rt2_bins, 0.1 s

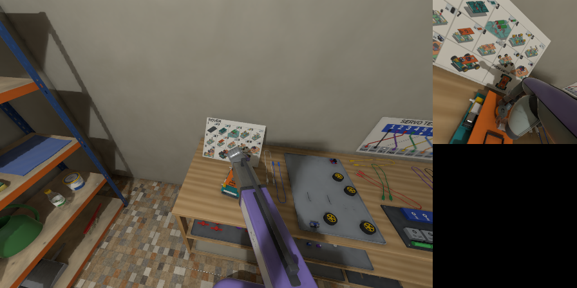R 734 156 911, 0 2 -100, 91 -42 0, 18, tips 14 31 121, 24 63 123, 6 64 122, -8 29 64, -17 31 56. Base. Camera 40 186 1680, 75 13 -65, 17 -99 0

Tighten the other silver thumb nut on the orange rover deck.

0 128 128 128 128 127 90 245 128 128 128 128 128 128 128 128 128 128 128 128 128 128 128 128 128 128
